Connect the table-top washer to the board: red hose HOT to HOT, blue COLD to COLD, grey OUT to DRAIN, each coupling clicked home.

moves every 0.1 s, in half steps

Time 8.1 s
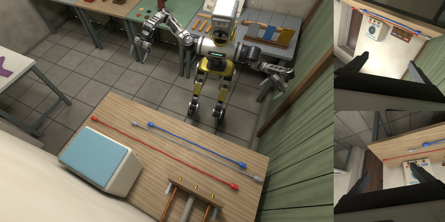C559 R431719488454573450581512443110e482701580 L643746420420507441559519422110e662776511

hold
R500496500 L500494500
R500482500e500482500 L500482500e500482500
R500464500e500464500 L500466500e500464500
R500452500e500456500 L500454500e501456498
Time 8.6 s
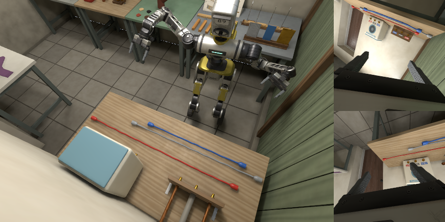C559 R431713488454573450581512443110e481697580 L643740420420507441559519422110e663772511

R500450500e498456499 L500450500e504456498
R500452500e498458499 L500452500e504456498
R500458500e500458500 L500458500e500458500
R500462500e500458500 L500462500e497460500
R500470500e503460503 L500470500e493462502
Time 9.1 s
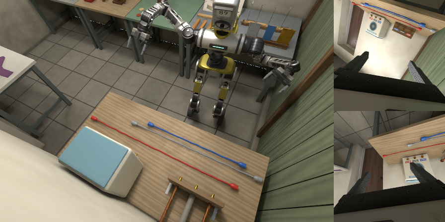C559 R431701488454573450581512443110e481685580 L643728420420507441559519422110e663761511

Re503476503 L500486500e493476502
hold
hold
L500498500
R500498500
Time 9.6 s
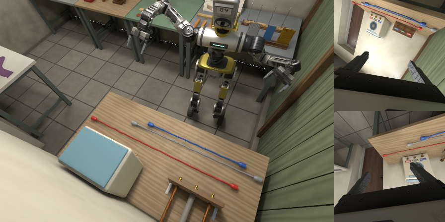C559 R431700488454573450581512443110e482682580 L643728420420507441559519422110e662758511

hold
B501500494
B503500481
R499500502 B506500466
L498500499 B508500454
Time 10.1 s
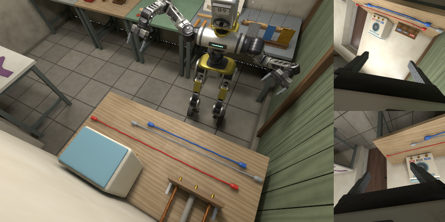C559 R429700498450573453577512437110e485682584 L636728414416507447554519418110e662758506

R499500502 B510499443
L498500499 B511499434
R500500503 B512499429
B512499427
B512499427
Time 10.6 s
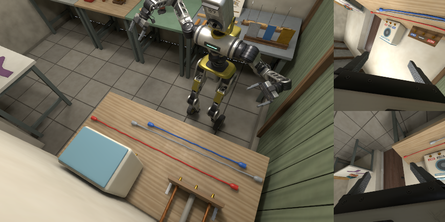C559 R427700531440573467558512420110e503682600 L606728398405507470531519407110e655758480

B512500430
B511500437
B509499446
B507499457
R498500499 B505500470
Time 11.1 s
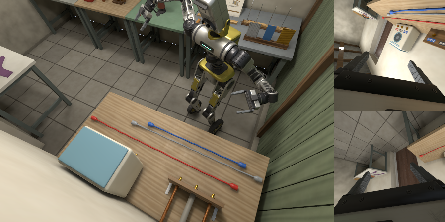C559 R432700558434573480541512409110e522682610 L579728390401507490511519402110e643758460

B503500485
R500500497 L503500500 B504500501
B513500516
B526501531
R495502493 L498502496 B539502544
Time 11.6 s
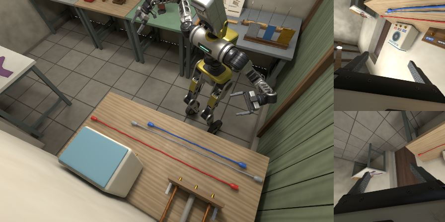C559 R423700546435573477545512412110e515682605 L579727386401507485516519403110e639758457

R494502492 B549503556
B557503565
B561503570
R500500497 B563504572
L503500500 B561504571
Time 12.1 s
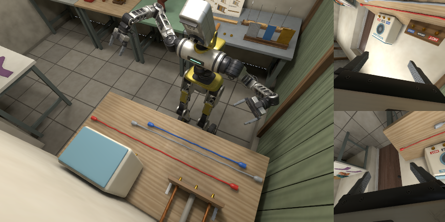C559 R394700484443573462566512426110e469682567 L585727369408507461540519410110e626758454

L503500500 B556504566
R502498501 B549503557
B539502546
B528501532
R502498507 L500500503 B515500517
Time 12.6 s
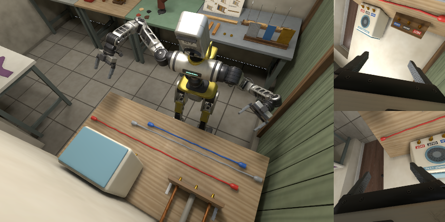C559 R384700440451573453577512438110e440682529 L592728359416507446554519418110e616758449

hold
L499498502
hold
hold
hold
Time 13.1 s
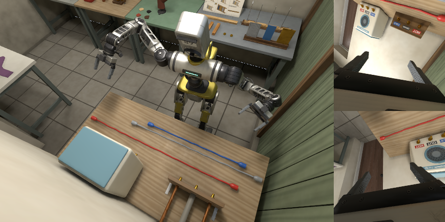C559 R384700439451573452578512439110e439682527 L592727359417507445555519419110e616758449

hold
hold
R496514502496492502460 L495508488503504497460
R492530503490484502460 L488516477502508494460
R486542504486478504460 L483522464503512490460
R480552504484474507483 L480526456505514488478
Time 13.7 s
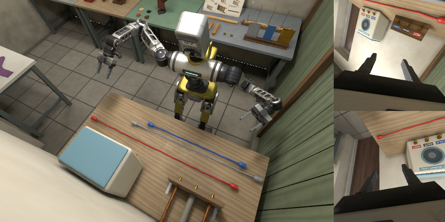C559 R382706439455569443584510446062e442687530 L590730354414512450551518416068e620757444

R476556500481470510500 L478530449505516485500
R476556498481470513500 L477532446504518483500
R473558495486470517500 L476532445503520481500
R471558491489470519500 L477534444500520479500
R468558485495472522500 L477534441498520475500
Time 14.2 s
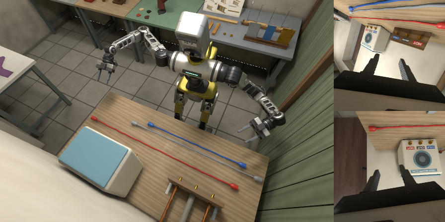C559 R375721438466554422594515470055e443703532 L583739340410527467538514409055e631753424

R466558484499476523500 L477534441498520472500
R466556484503478524500 L479534442495518469500
R467552483509480523500e470530477 L482532445493518468500
R469548481515484523500 L485530450493516468500
R469544481517488523500 L487530454493514468500
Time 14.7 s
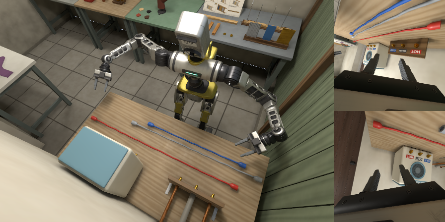C559 R366736433472551419593536490055e435712526 L578748324416551481523501403055e638741402

R470542482519488521500 L488528456493514468500
R470540482523490520500 L490526460492514467500
R473538482524492518500 L491524461493512465500
R476536482527492518500 L493524462493512465500
R475534484528492516500 L496524465492510467500
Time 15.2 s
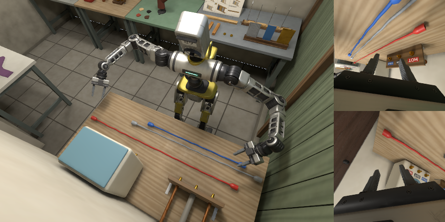C559 R358747428469561428585553508055e426707519 L575755313434574487508490401055e639727386

R475532484530492515500 L496524468492510467500
R476532485530492515500 L496524468493510465500
R476532485531492516500 L496522468493510465500
R476530485532494515500 L496520470493510465500
R478528486534494513500 L498520472493508465500
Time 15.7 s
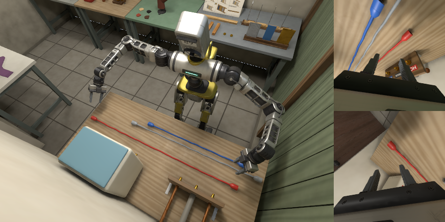C559 R351755424464575445575559530055e417702509 L575761305460591487494484402055e631726374

R480528486535494511500 L498520472493508465500
R479526487535494511500 L498520472495508466500
R480526486535494511500 L499518473495508466500
R482526487533492510500 L500516476496508465500
R481524489533492510500 L500516476496508465500
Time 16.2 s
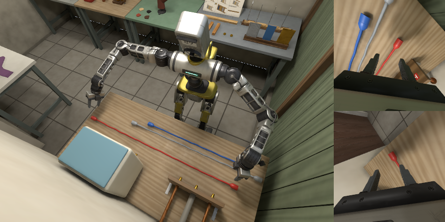C559 R346763420458585468566553553055e409701496 L575767297490598485481483403055e620728364

R481522489535494509500 L500516476495508466500
R482522487536494507500 L501516477495508466500
R482522487536492507500 L501516477495508466500
R484522489536492507500 L501516477495508466500
R485522490536492507500 L501514480495506466500
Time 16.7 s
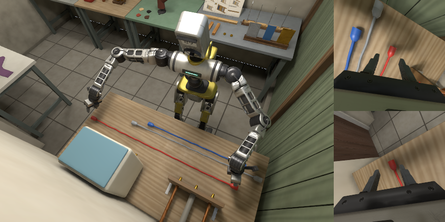C559 R341769417453588494558536573055e404702479 L575771291520596480469487406055e609728357

R484520489536492507500 L501514480495506466500
R484520489534492506500e493502428 L501514480497506466500
R484520489536492504500 L501514480497506466500e460490482
R484516489536494504500 L500514482496506468500e463484482
R489514491529494503500 L502510483495506472500e468484485
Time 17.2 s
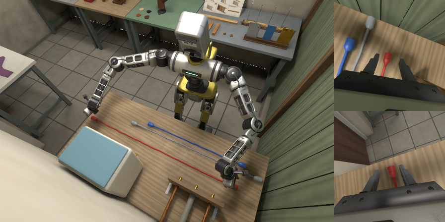C559 R337774413448583519551512585055e403704459 L575775286548585476461495408055e598726352

R491512492524494502500 L500508487497506476500e471488488
R494508495519496503500 L502504491499504483500e478490492
R497508495513498500500 L500504494499502489500e484494494
L500502497
hold
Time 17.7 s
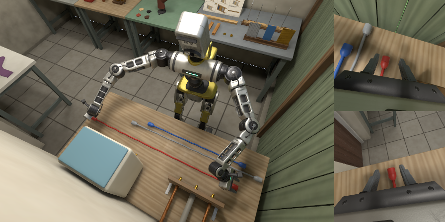C559 R335776412446579530549500587055e405706449 L576776283558576473458500409055e592724350

L500500500
hold
hold
hold
R500516500502498501500 L503516505500504500500e509500502
R500534500 L508534509500506500500e514498502
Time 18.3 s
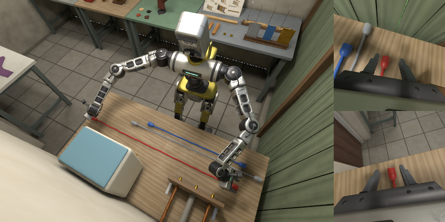C559 R335777412446579530549500587055e405707449 L576777283558577473458500409055e593724350

R501550498 L508550507500506500500
R498554499 L503554503500506500500
R498550499 L500550503
R500538500 L500538500
R500524500 L500526500
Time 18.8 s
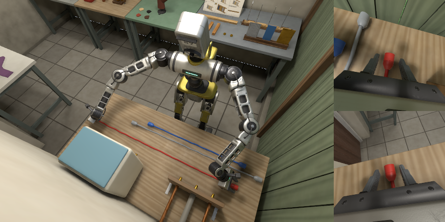C559 R335790412446578530548500588055e407714444 L577790285557576470454500411055e593727352

R501516498 L500516500
L500508500
R500502500
hold
hold
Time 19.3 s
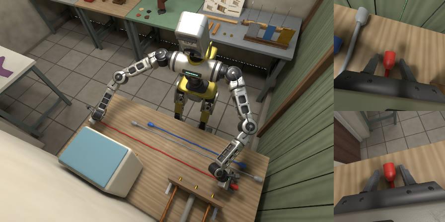C559 R335792412445578530548500588055e408716443 L577792285557576470453500411055e592728352

R500500500500500500460 L500498500500500500460
R500500500500500500460 L500498500500500500460
R500500500500500500460 L500500500500500500460
L500500500500500500490
R500496500 L500498500500500500490
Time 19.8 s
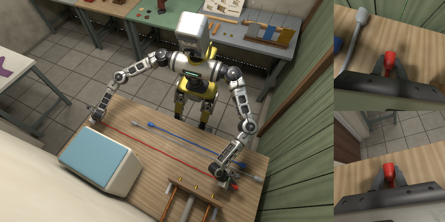C559 R335792412445578530548500588029e408716443 L577792285557576470453500412029e592728352

R501482498 L498482499500500500490
R501464496500498500500 L497464497500502500500
R505450491500488500500 L495448496500512500500
R509440487500478500500 L494442495500522500500
R517436480499470502500 L490436494500530500500
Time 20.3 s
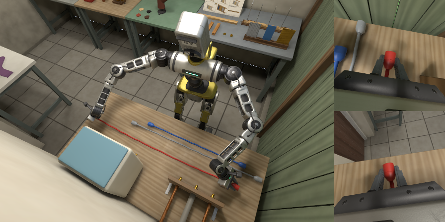C559 R337780409442578523537500593029e405708450 L575780284553576463444500417029e597724351

R525438474499466502500 L485438495500534500500
R534444469500464500500 L481442497500536500500
R541448467500464500500 L480450499500536500500
R547456464499464502500 L479456500500536500500
R552464460499464502500 L476462500498536499500
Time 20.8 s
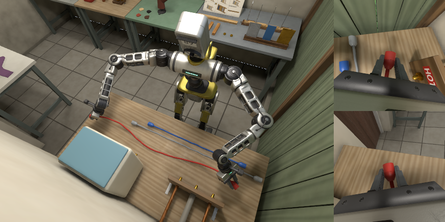C559 R348766401437577502504501600029e403700464 L570766283538576448419500441029e607717353

R556470459500464500500 L475470502498536499500
R561476457500464500500 L473478503500536500500
R565484458500464503500 L473482503500536500500
R566490457499464502500 L473486503499536502500
R566496457500464500500 L472494505499536502500
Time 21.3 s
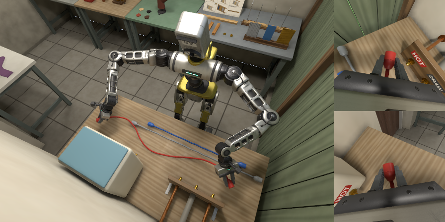C559 R363761391438576482474501596029e403699469 L563761284521576438405500468029e614714355

R566500457500464500500e501494498 L474500506500536500500
R566506457500464500500 L474508506500536500500
R563512457499464502500 L472512505500536500500
R561518460499464502500 L474516506500536500500
R558522463500464500500 L475520505500536500500
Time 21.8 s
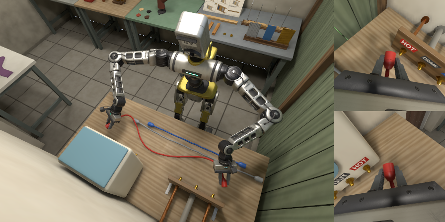C559 R382764378448576460440501580029e403699468 L555764286496575434400500505029e618713358

R554526465500464500500 L476526503500536500500
R547530467499464502500 L479530503500536500500
R540536469499464502500 L479536503499536502500
R533538473500464500500 L482538500499536502500
R523536480500470500500 L486536498500532500500
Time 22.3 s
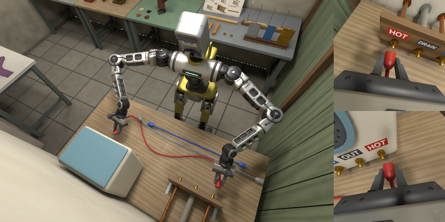C559 R393773370463575445417500556029e403701465 L550773286475575439407500538029e621715360

R513532485498476499500 L489530498500524500500
R508528491498484499500e500502487 L491528498500516500500
R502524494500492500500 L496524499500508500500
R501514496 L498514499
hold
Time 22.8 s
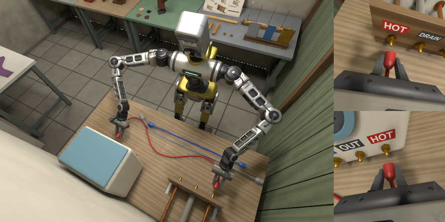C559 R395779368469575442412500547029e403702462 L548779285469575441412500547029e620716360

L500500500
hold
hold
hold
R495506490503500500500 L498510490501500498500
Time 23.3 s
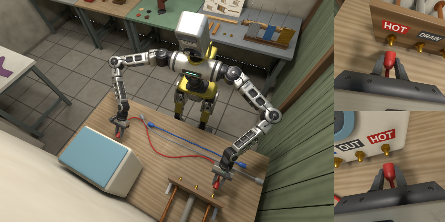C559 R394779368469575442412500547029e403703462 L548779285469575441412500547029e620716360

R490514481505502497500 L494518482504500498500
R485516474505502497500 L491518477
R485512474504500498500 L488512477501500498500
R487506478503500500500 L490506481
R492502482 L492504485
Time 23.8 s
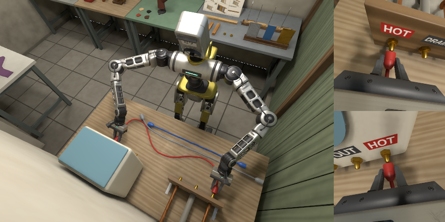C559 R391782361470578445412500548029e404703454 L546783279470576443412500547029e614718357

R493500486 L493500486
R493500489 L493498486
R493500489 L493500489
R493500489 L493502489
R497500492
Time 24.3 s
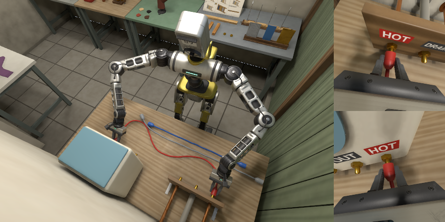C559 R390782359470578445412500548029e404703451 L544782277470576443412500547029e611719355

hold
hold
R495500490 L493502489
R490500484 L489502482
R487500478 L487504478
R487500478500500500500 L487504478
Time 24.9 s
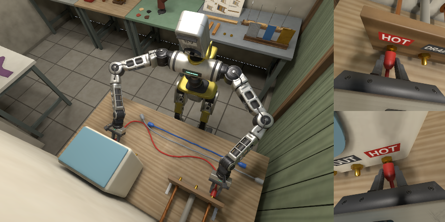C559 R389782357470578445412500548029e405703449 L544782275470577443412500547029e609719354

R487500475 L485504474
R484500473 L485504471
R487500475
hold
hold
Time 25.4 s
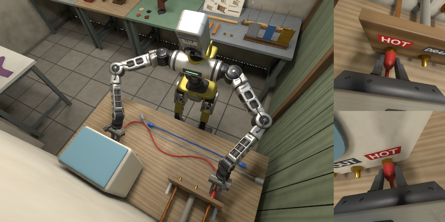C559 R388782356471579446412500547029e405703447 L543782274470577444412500547029e607719354

R495500490 L493504489
R500500500 L500504500
R502500504 L503502505
R503500508 L503502508
hold
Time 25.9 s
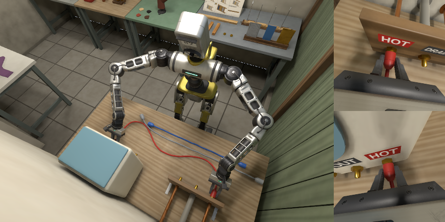C559 R388782356470578445412500547029e405703449 L543782274470576443412500547029e609719354

hold
R502500507500500500526 L503502505503500500526
R502500504 L502502504
hold
R500496497 L500498500
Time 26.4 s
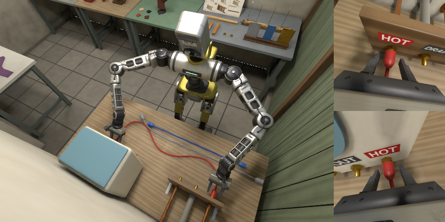C559 R389782357470578445412500547055e405703449 L543782275470577443412500547055e609719354

R505484504 L505486504
R510468513501502498500 L510468513
R520456523500506500500 L519454524500494500500
R531452529500512500500 L528450529500486500500
R535458533501524498500 L535458530500476500500
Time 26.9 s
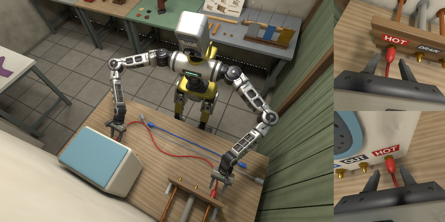C559 R393774361468578446414500551055e404700455 L547774280473577442410500543055e616715357

R536464531501532498500e500484506 L538466530500468500500
R542472531500536500500 L542472531500464500500
R546476532500536500500 L544476532500462500500
R551482533501536498500 L547480535500462500500
R554486533501536498500 L547486535503462500500
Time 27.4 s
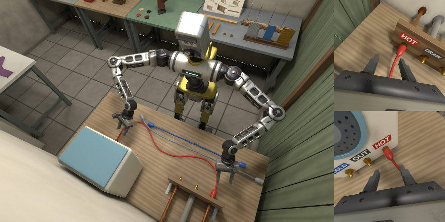C559 R404766370453579459435501576055e404697454 L558766289493576436401500511055e623713361

R556492533501536498500 L549492534503462500500
R559496532501536498500 L551496536500462500500
R559500532501538498500 L554500536500462500500
R559502532501536498500 L551502536501464498500
R561506531501536498500 L549506534501464498500
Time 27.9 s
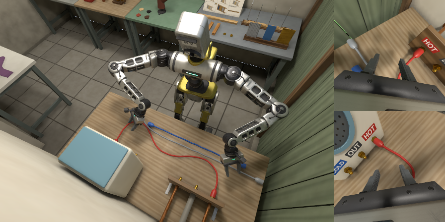C559 R420764379444579478464501593055e406698443 L572765298515577438403500476055e628712365

R559510529501536498500 L549508534502462501500
R557510528500536500500 L548510533502462501500
R555512528500536500500e524514447 L545512531501462498500
R552514526501536498500e527504447 L541514529501464498500
R549518523501536498500e529498448 L539518528500464500500
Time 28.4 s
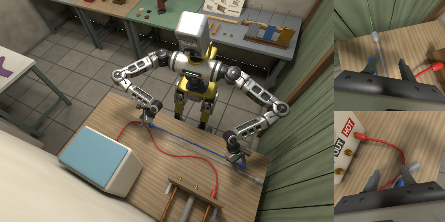C559 R435767387440580498497501600055e413701428 L585768307535577447417500444055e629712366

R543518521501538498500e528494452 L538518527500462500500
R538518520501538498500e527496460 L533518523501462498500
R533518517501536498500e524498465 L524518521503462500500
R527520515498534499500e522498471 L520520517502464501500
R518518510498530499500e518490479 L514516512500468500500e494504495
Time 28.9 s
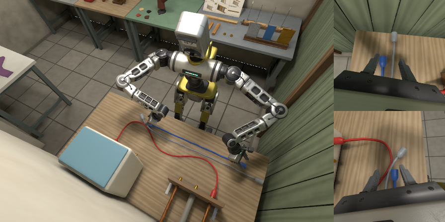C559 R444772392443580517528500596055e420700418 L592772313550578462439500421055e628714365

R510514506501526498500e514486483 L509514508500474500500e488504490
R505510504501518498500e509494489 L506510505500482500500e491506492
R503506503500512500500 L502506504500488500500
R502502501 L500502503500494500500
R502502501500502500500
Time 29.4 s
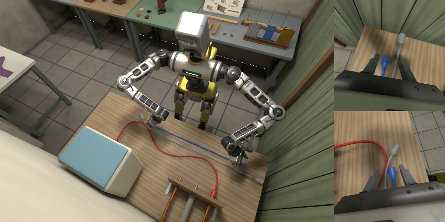C559 R447775393447580527545500589055e423699415 L594775315556578472455500411055e625716364

R500500500
hold
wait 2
R500516500498502499484 L504518501500498500494
R499536502 L507538504
R500552503 L506556502
